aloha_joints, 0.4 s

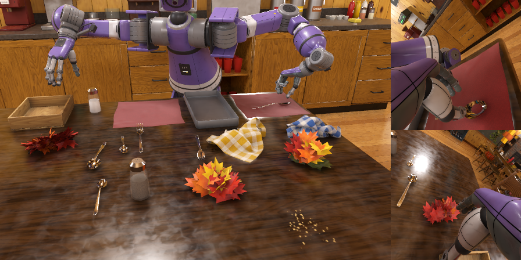R joints 131 79 -80 123 74 -77 46, 497 -297 950, 0 0 -100, 100 0 0, 96, tips 15 -12 123, 21 106 124, 4 106 125, -13 107 122. L joints 108 135 -102 108 121 -103 -165, 47 463 810, 8 -26 -96, 63 76 -15, 29, tips 15 -25 124, 24 -69 126, 7 -69 126, -10 -40 66. Torso joints 293. Base. Camera 1397 418 1258, -87 -24 -44, -26 97 0
[1.877, 2.350, -1.782, 1.890, 2.107, -1.801, -2.886, 0.31, 0.015, -0.025, 0.124, 0.024, -0.069, 0.126, 0.007, -0.069, 0.126, -0.010, -0.040, 0.066, 2.286, 1.372, -1.388, 2.151, 1.289, -1.341, 0.801, 1.00, 0.015, -0.012, 0.123, 0.021, 0.106, 0.124, 0.004, 0.106, 0.125, -0.013, 0.107, 0.122, 0.293, 0.000, 0.000, 0.000]

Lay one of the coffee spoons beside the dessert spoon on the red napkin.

[1.845, 2.359, -1.670, 1.934, 2.176, -1.850, -2.816, 0.31, 0.015, -0.025, 0.124, 0.024, -0.069, 0.126, 0.006, -0.069, 0.125, -0.010, -0.040, 0.066, 2.287, 1.373, -1.387, 2.151, 1.289, -1.341, 0.801, 1.00, 0.015, -0.012, 0.123, 0.021, 0.106, 0.124, 0.004, 0.106, 0.125, -0.013, 0.107, 0.122, 0.293, 0.000, 0.000, 0.000]
